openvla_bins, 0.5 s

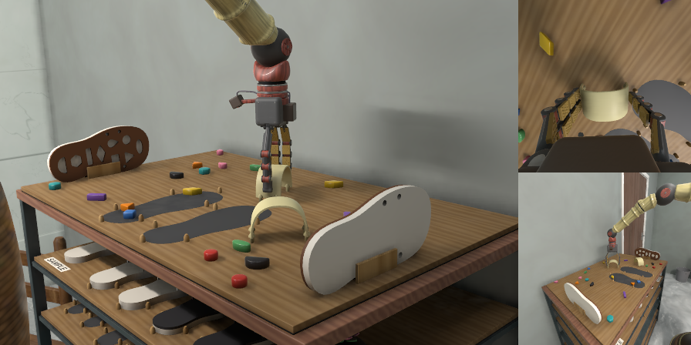R 33 14 1276, 3 97 24, -29 24 -93, 95. Base. Camera 369, -3 -97 -24

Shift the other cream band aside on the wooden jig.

129 129 128 128 128 128 214 128 128 128
